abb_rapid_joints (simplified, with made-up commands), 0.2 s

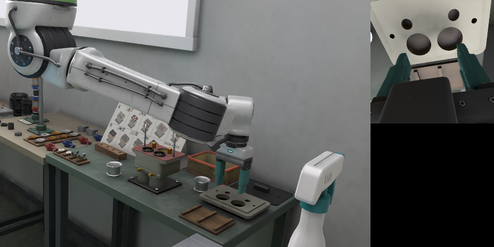R joints 75 77 -101 108 75 -84 35, 785 -233 877, -1 0 -100, 1 -100 0, 70. Torso joints 434. Base. Camera -104 -782 1306, 75 62 -24, 65 -75 8
MoveAbsJ [74.6,77.4,-100.8,107.6,74.9,-84.1,34.7], v10, fine, tool0;
g_MoveTo 69.8;
Set_torso [434.3];
Set_base [0.0,0.0,0.0];

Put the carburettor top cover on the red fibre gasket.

MoveAbsJ [74.1,76.2,-101.8,105.8,73.4,-83.1,33.6], v100, fine, tool0;
Set_torso [433.4];
